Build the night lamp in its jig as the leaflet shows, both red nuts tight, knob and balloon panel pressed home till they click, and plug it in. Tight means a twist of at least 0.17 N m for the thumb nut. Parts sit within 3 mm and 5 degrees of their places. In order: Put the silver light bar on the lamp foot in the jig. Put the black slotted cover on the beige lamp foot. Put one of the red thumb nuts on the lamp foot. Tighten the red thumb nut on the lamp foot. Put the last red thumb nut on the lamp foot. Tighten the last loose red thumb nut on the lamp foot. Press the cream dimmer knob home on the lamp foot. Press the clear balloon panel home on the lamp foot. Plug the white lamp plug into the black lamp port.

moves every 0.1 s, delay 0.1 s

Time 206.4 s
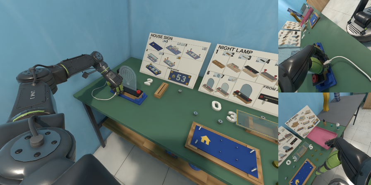C542 R624546232494565576595527484096t515488623i521606624m504606625r487607622l472604602e592542131 L468619388508599514415499552008t515466624i525444625m506443625r490457556l478458551e419560331 E539541

hold
L501500502
L502501502
hold
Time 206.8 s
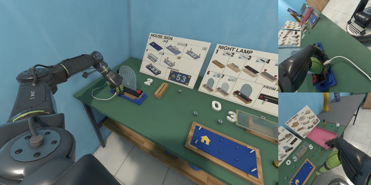C542 R624546232494565576595527484096t515488623i521606624m504606625r487607622l472604602e592542131 L468619389507599514415499552008t516466624i525444625m506443625r490457556l478458551e419560331 E539541

L502500501
L502499501
L502498501
L501498501t500483495i497509497
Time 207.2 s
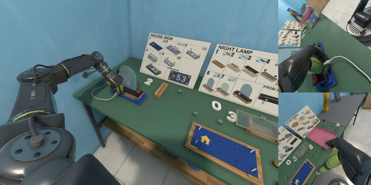C542 R624546232494565576595527484096t515488623i521606624m504606625r487607622l472604602e592542131 L469619389507599514414499552008t516466624i525444625m506444625r490457556l478458551e419560331 E539541

L500498502
L500499502
hold
L501500502
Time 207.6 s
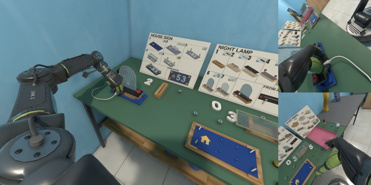C542 R624546232494565576595527484096t515488623i521606624m504606625r487607622l472604602e592542131 L468618389507599514415499552008t515466624i524443626m506443626r490457556l478458551e419560331 E539541

L501501502
hold
L502501501
L502500501
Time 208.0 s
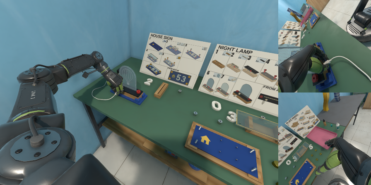C542 R624546232494565576595527484096t515488623i521606624m504606625r487607622l472604602e592542131 L468619389507599514415499552008t515466624i524443626m506443625r490457556l478458551e419560331 E539541

hold
hold
hold
L502499504t501476490i497514494m499512494
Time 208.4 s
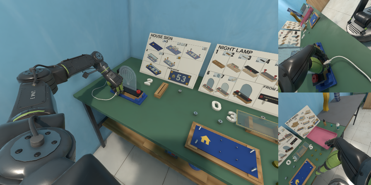C542 R624546232494565576595527484096t515488623i521606624m504606625r487607622l472604602e592542131 L468619389507599514415499552008t515466624i524443626m506443625r490457556l478458551e419560331 E539541

L502500505t501473488i497516493m499514493
L503500505t501472487i497517493m499516492
hold
L502500503t501472488
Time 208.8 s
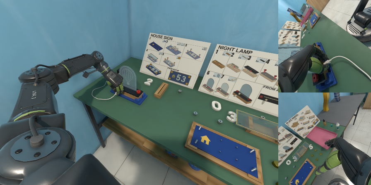C542 R624546232494565576595527485096t515488623i521606624m504606625r487607622l472604602e592542132 L469619389507599514415499552007t515465624i525444626m507443625r490457556l478458551e420560332 E539541

hold
hold
L504500503
L505501504t502471487i495514494
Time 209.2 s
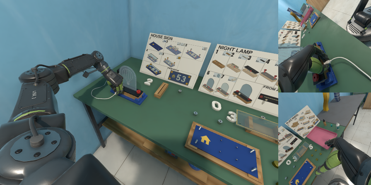C542 R624546232494565576595527484096t515488623i521606624m504606625r487607622l472604602e592542132 L469619390507599514415499552007t515466624i526445625m510444625r490457556l478458551e420560332 E539541

L505501505
L506501506
hold
hold
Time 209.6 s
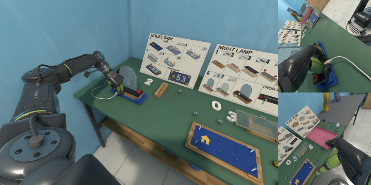C542 R624546233494565576595527485096t515488623i521606624m504606625r487607622l472604602e592542132 L469619390507599513415499552007t517466624i524444626m510444625r490457556l478458551e421560333 E539541

hold
L504501506
L505501508
L505501509
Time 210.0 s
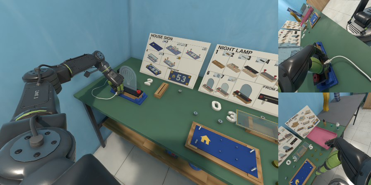C542 R624546233494565576595527484096t515488623i521606624m504606625r487607622l472604602e592542132 L470619391507599513415499552007t517466624i524444626m510444625r490457556l478458551e422561333 E539541

L504501507
hold
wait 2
L502500503
L501500500
